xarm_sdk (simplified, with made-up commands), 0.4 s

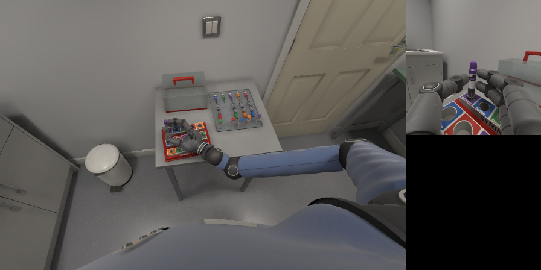R 657 70 938, 71 71 0, 71 -71 2, 14, tips 0 -21 177, 15 16 178, -15 15 178. Base. Head -8 57. Camera 124 -16 1672, 53 -7 -84, -14 -99 0
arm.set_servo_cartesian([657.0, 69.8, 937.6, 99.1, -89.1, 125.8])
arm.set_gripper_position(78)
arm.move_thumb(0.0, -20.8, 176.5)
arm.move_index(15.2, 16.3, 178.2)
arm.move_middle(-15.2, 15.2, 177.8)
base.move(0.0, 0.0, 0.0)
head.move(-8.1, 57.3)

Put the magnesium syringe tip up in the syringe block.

arm.set_servo_cartesian([657.5, 70.2, 930.8, 102.8, -89.1, 122.0])
arm.set_gripper_position(0)
arm.move_thumb(0.0, -16.9, 175.2)
arm.move_index(15.2, 14.3, 177.6)
arm.move_middle(-15.2, 11.6, 176.4)
head.move(-8.1, 57.1)
